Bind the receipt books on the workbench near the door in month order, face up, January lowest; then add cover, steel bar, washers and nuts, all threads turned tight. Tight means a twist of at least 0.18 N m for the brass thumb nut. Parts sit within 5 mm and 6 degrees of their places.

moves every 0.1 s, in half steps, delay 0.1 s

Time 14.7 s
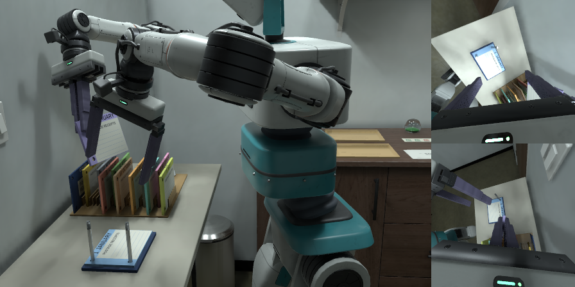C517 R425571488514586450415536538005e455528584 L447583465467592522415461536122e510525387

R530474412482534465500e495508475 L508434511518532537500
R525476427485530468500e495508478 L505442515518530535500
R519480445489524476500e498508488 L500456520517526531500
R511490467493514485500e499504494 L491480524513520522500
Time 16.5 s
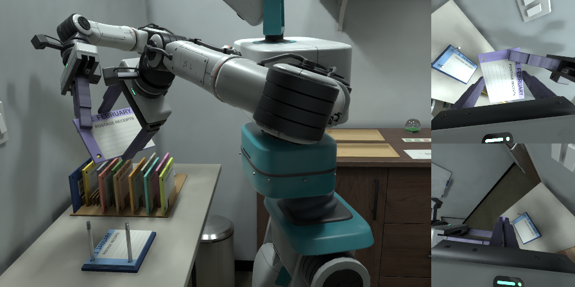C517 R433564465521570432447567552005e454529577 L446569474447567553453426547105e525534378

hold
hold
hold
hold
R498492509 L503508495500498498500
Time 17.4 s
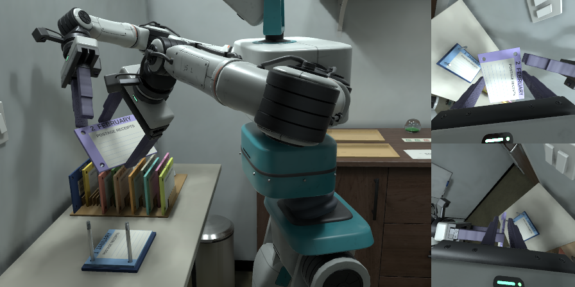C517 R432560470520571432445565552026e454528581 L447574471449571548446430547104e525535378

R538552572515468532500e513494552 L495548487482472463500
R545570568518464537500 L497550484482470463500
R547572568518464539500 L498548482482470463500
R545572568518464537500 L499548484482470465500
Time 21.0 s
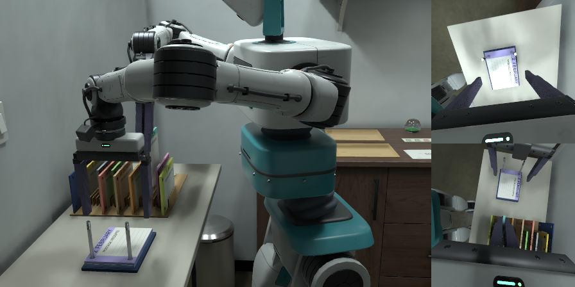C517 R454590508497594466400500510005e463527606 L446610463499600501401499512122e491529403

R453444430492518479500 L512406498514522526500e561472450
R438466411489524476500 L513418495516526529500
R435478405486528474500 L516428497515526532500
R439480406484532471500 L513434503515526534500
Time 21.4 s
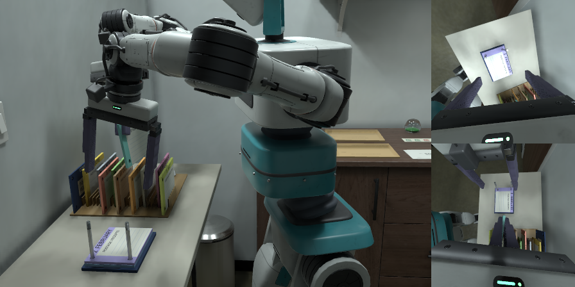C517 R443575492507591460404517524005e459523594 L449587462479597513407476528122e503523393

R446478411481534469500e482514432 L509438506517528533500
R461476422483536467500 L508442509517528533500
R477476437482536465500 L505446513518528535500
R489474449483536467500 L500452518516528536500
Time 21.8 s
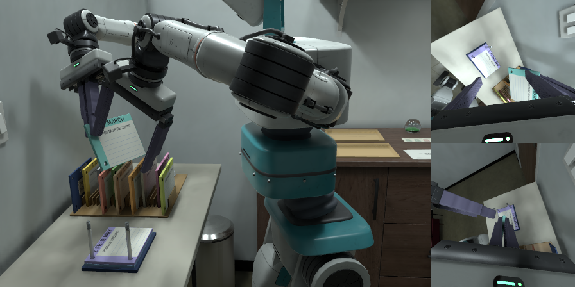C517 R434569474517582446421544543005e455526578 L451574464459586532425449541122e519527382

R496476460483534469500 L495458524515528532500
R500480471486526474500 L490474529514524528500
R502486481490518482500 L484492532513518522500
R502492489496510491500 L480508529507510513500e492504502
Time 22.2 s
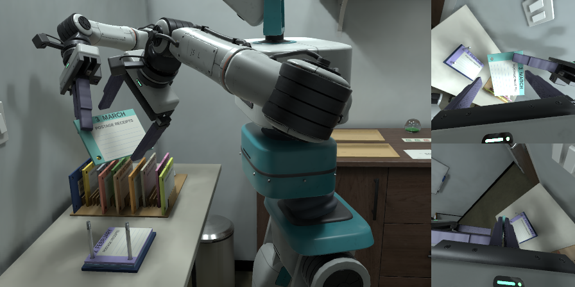C517 R433565466520571433444565552005e454530577 L449566469448570549448429547122e528534377

L478520523
L486516513
L496506503502500500500
hold
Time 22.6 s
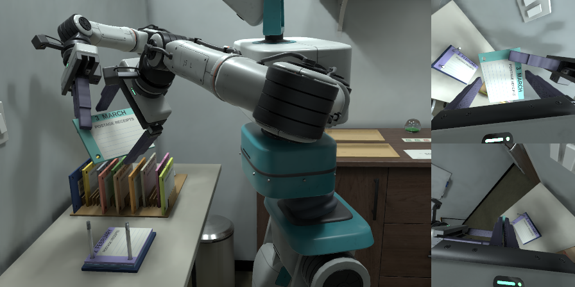C517 R433564465520570432447567553005e454530577 L446569473447567552452426547122e525534378

hold
L500500500500500500479
hold
hold
hold
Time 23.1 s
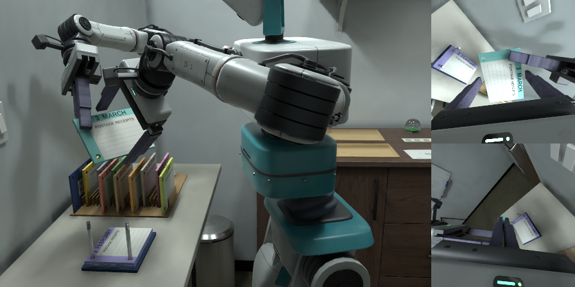C517 R433564465520570432447567553005e454530577 L446569473447567553453425547122e526534378

hold
hold
R500500500500500498521 L500500500500500500496
hold
hold
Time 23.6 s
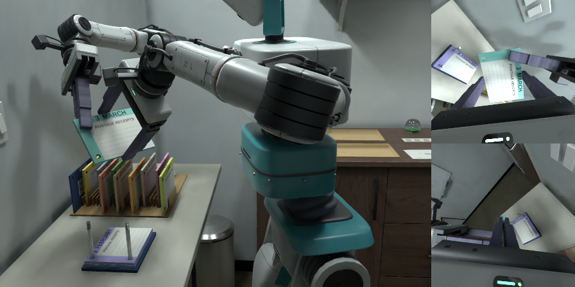C517 R433564465520570432447567553005e453530577 L446569473448567553452426547104e526534378

hold
R500498500500500500500
hold
R498498502 L500502500
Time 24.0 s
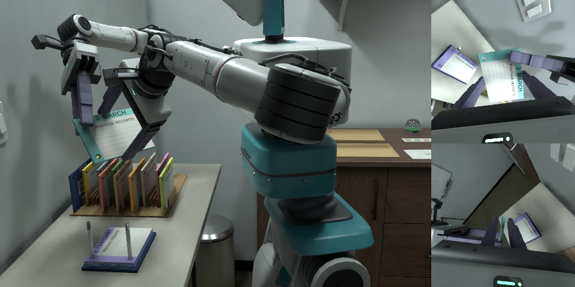C517 R433564465520570432447567553026e453530577 L446569473447567553453426547104e526534378

R495484517 L504516491497496495500
R491472537500498502500 L509534484494490489500
R492482567508490507500e509484533 L505542485490482480500
R497502595515482511500e511482543 L499546484486476470500
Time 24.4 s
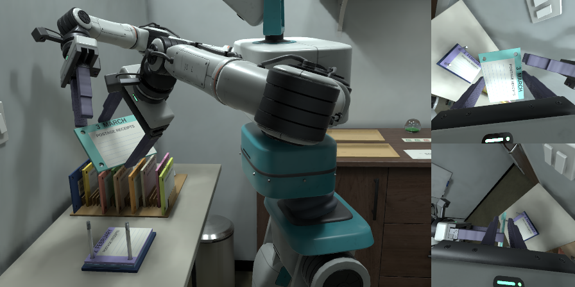C517 R432560471520571432446566552026e454529579 L447574471449572547446430546104e526535378

R501530612522474518500e512490549 L495548485484472464500
R505554620527466523500e511496545 L497548486482470463500
R508562623530462524500e514500546 L497548484482470463500
R506562625532464524500e516500548 L497548484482470463500
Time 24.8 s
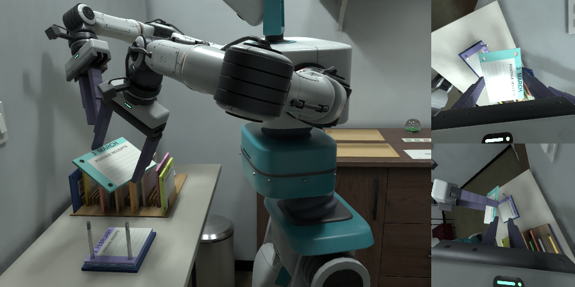C517 R432568496521584450426547548026e457527590 L446585468463589527420454539104e513529384

R506560624532464524500e519500549 L499546486482468463500
R504560624530462524500e521502553 L499546486482470463500
R504560624530464524500e523504552 L499546486482472465500
R503560622531464522500e528506555 L500546490483474469500
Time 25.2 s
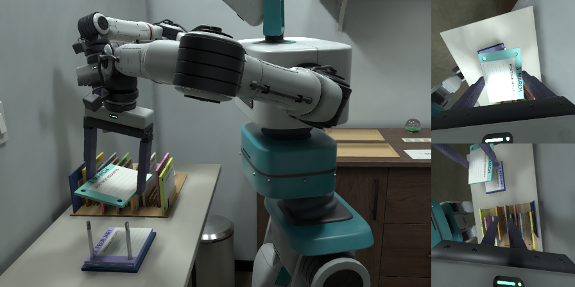C517 R433581524514596476408522532026e461527602 L446596464487599508404485522104e499525396

R502560614529466522500 L500548492489480478500
R501560602525470521500 L501548496494490489500e479512519
R502560567517480513500 L502530498497496496500
R500556529509492504500 L500508500
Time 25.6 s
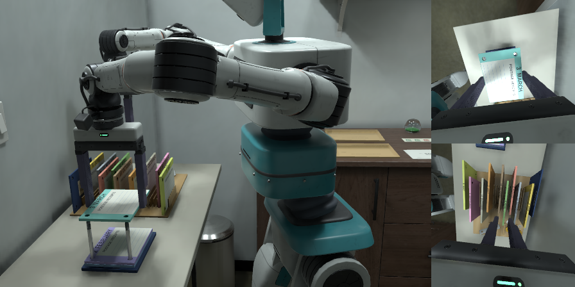C517 R434595548501600497401501512026e468530615 L446606463501600500401501510104e491527404

R500534508504498501500
hold
R500500500
hold
R500504500 L500502500
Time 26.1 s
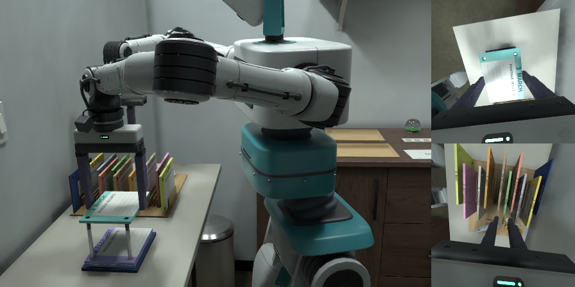C517 R434601550500600500400500509026e468533616 L446606463501600500401501510104e491527404

R500520500 L500510500
R500540500 L500524500
R500550500 L500542500
R500548500e498510500 L500556500
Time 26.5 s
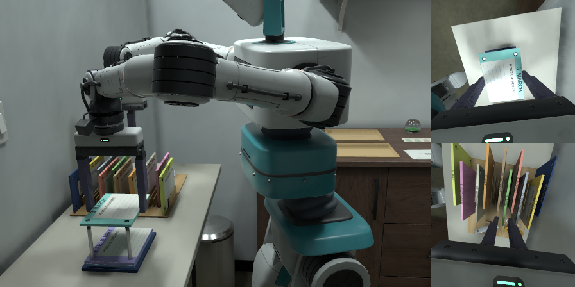C517 R434605550500600500400500510026e468535616 L446609463501600500401501510104e490529404

R500528498e498504498 L500564500502500500500
L500564500
R500500500 L500552500500500500500
R500500502500500500474 L500534500500500500518
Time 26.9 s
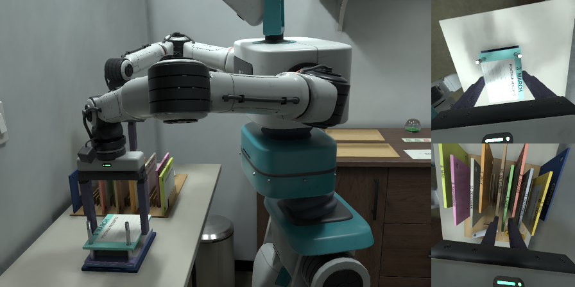C517 R434612549500600500400500510026e467537616 L446623463501600501401501510104e488535404

L500516502
L500504500
L500500500
hold
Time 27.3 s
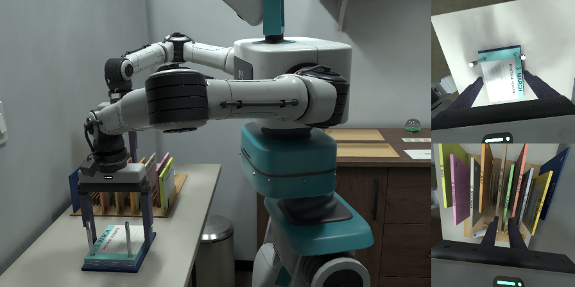C517 R434612550500600500400500510026e468537616 L446627463501600501401501510122e487538404

hold
R500496500 L500496500
R500474500 L500478500e502482502
R500446498 L500454500
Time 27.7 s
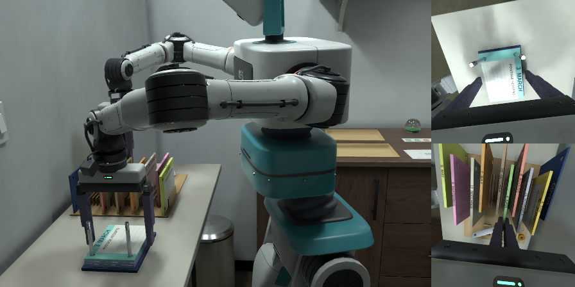C517 R434612550500600500400500510005e468537616 L446627463501600501401501510122e487538404

R500414498 L502428500
R500392498 L500410500500502502500
R504382491499504496500e503450487 L501398504504508509500e528454486
R510386478496508491500e499450474 L502394510508516519500e538452476
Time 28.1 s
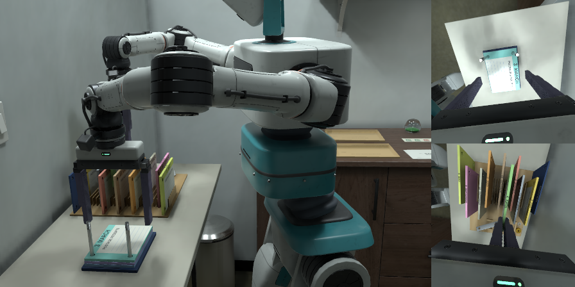C517 R433594549500600500400500510005e469531616 L446612463500600501401500511122e490531403

R524420440490520480500e483466457 L503408516514526528500
R537458402483534467500e470486445 L504428518517532533500
R542478387482540461500e468498443 L504440518518532535500
R541480385480540461500e471506449 L505444522520532535500
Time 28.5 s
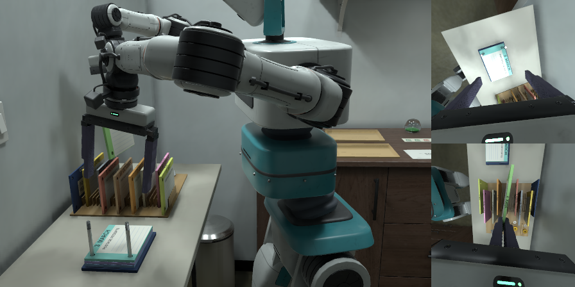C517 R439576537515598491404517524005e465523607 L447592466481597512406479527122e501524395

R542480387480540461500e477512458 L507444523520532535500
R540478387480540461500e480514465 L507444521518532535500
R536478390480538463500e484518473 L508442521518534537500
R532480399481536467500e488518480 L509444523518532535500
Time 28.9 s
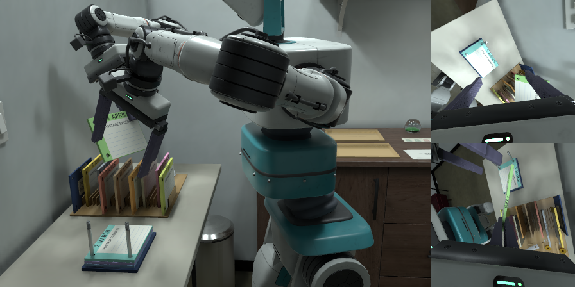C517 R448571511537588469426548546005e459525596 L448579471461586532425450544122e514527385

R526484419484530473500 L502458528517528531500
R517488443490520482500 L492476532516524525500
R506494472494510491500 L486500530509514514500
R502498491 L483518524
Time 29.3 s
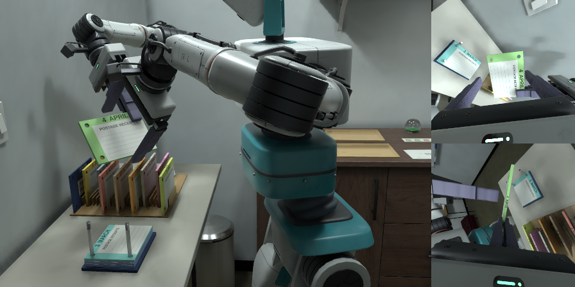C517 R454568494545576453447566554005e457528592 L449570476451571550449430550122e523533379

L487518515500502500500
hold
hold
hold
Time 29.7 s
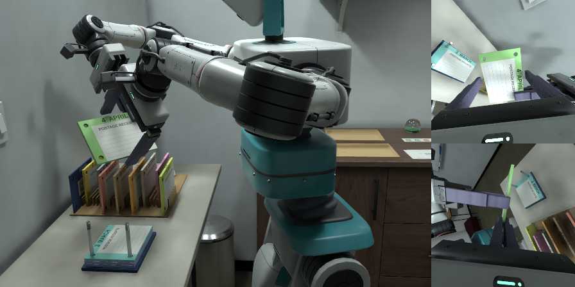C517 R454567492546574450450568554005e457529592 L446572480451568554454427550122e519534380

L500500502500500500479
hold
hold
hold
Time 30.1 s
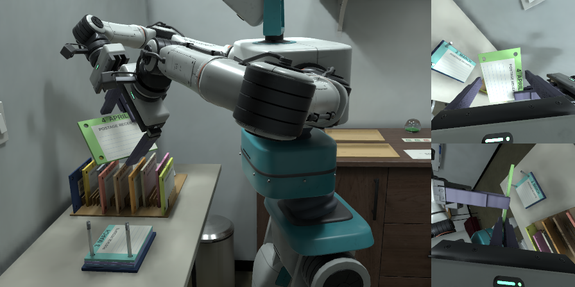C517 R454567492546574450450568554005e457529592 L446572480451568554454427550122e519534380

hold
hold
R500500500500500500521
L500500500500500500496
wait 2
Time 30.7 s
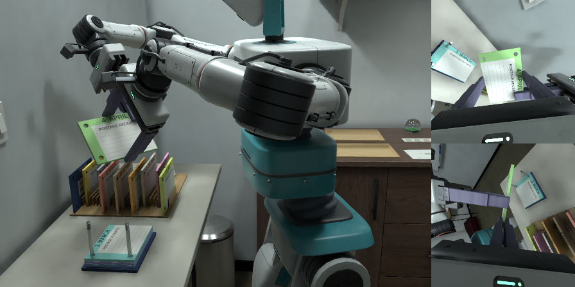C517 R454567492546574450450568554005e457529592 L446572480451568554454427550104e519534381

hold
hold
R498498502 L502502498500498500500
R490484510 L506514489499496496500
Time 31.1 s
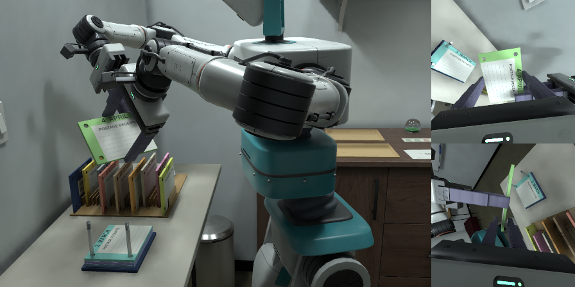C517 R454567492546574450450568554026e457529592 L446573480451568554454427550104e519534381

R482472522498500502500 L508530478496492489500
R486484532501492512500 L503540475490482480500
R495506536501482526500 L497542476484472471500
R512534530502474536500e513486524 L495542477481468467500
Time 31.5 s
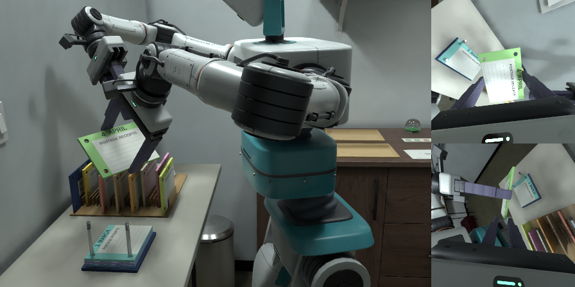C517 R451564497543577452443564552026e458527594 L447580476454577545441436548104e519534381

R523556524503470542500 L497542474482468465500e449468537
R528564519503470544500 L498542472482468463500e449470539
R528564517501470545500 L499542474482468465500e448472546
R526564519501470545500 L497542476480468465500e448482546
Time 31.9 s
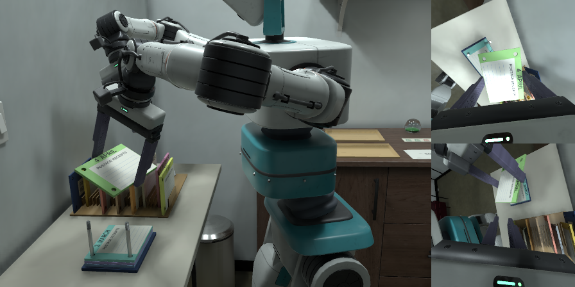C517 R456574502528587460419544539026e461525599 L446588470467591526418459539104e507527389

R526564519503470542500 L499540476480468465500e449488548
R526568517502470540500 L501542477483468467500
R523570513502474538500 L499542478484472471500
R516564509501482524500 L499546486489480478500
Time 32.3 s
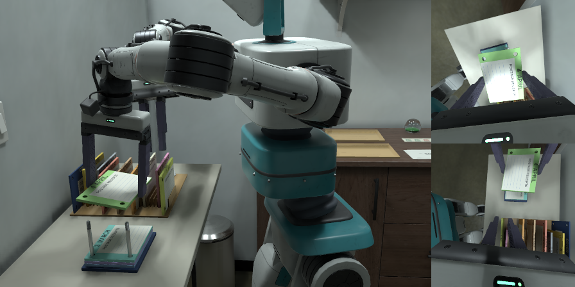C517 R462589506506594465402512518026e463526604 L446597465489599507403488520104e496525399

R509556504500492510500 L500546492493488487500
R502534502501498504500 L501530496
hold
R502500500500500500500 L500500500500500500500
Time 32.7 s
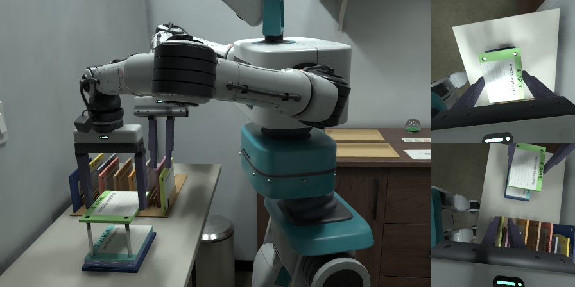C517 R464601507497594466400500510026e462529605 L446606463501600500401501510104e491528403

hold
hold
R498520500 L500510502
R500542500 L500522502
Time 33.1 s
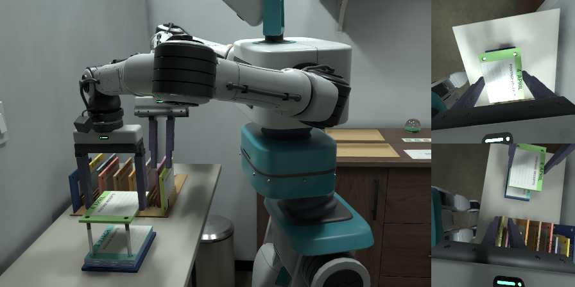C517 R464601507497594466400500510026e462529605 L446607463501600500401501510104e491528404

R500552500 L500538500
R500548500e493518497 L500550500
R500528500 L500558502e492522502
L500558500e492524502
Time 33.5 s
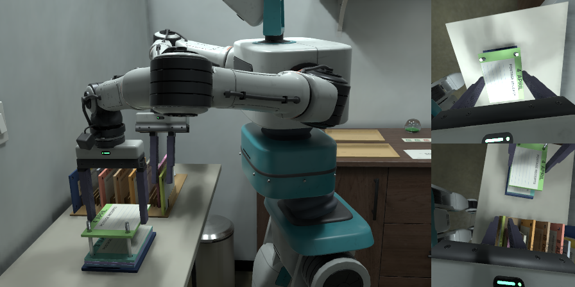C517 R464612507497594466400500509026e460534604 L446616463501600500401501510104e489532404

L500548500e494520501
R500500500500500500474 L500534500502500500518e496516501
L500516500e500504500
L500504500500500500500
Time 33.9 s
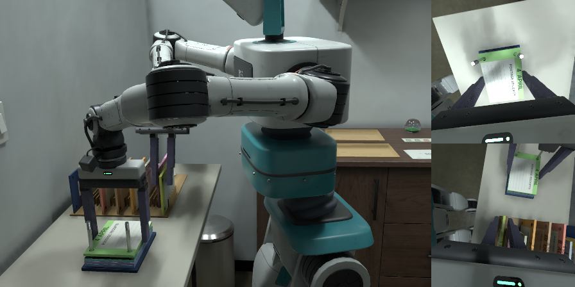C517 R464612507497594466400500509026e460534604 L446626463501600501401501510106e488536404

L500500500
hold
hold
R500496500 L500496500
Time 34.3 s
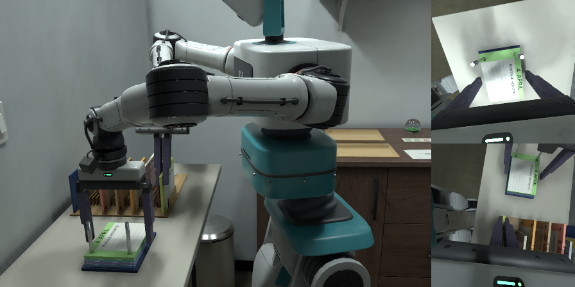C517 R464612507497594466400500510005e460534604 L446626463501600501401501510122e488536404

R500476500 L500480500
R500450500 L500462500
R500420500 L502442500
R498400500e517450505 L502424500
